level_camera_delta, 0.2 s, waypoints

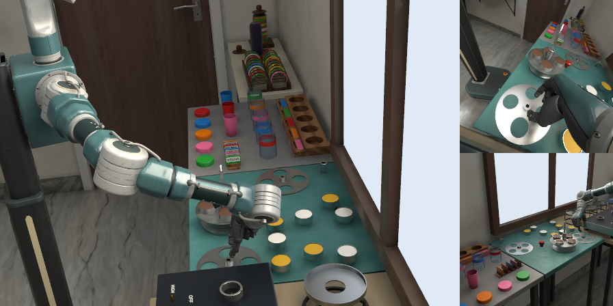R -72 885 1226, -34 94 -2, -5 0 100, 20, tips 15 23 124, 15 72 125, 6 44 74, -10 40 66, -21 39 59. Base. Camera 1745, -4 46 89, 100 9 0

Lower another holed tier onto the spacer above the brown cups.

R501500500499500500500t500500500i500499500m500500500r500500500l500500499
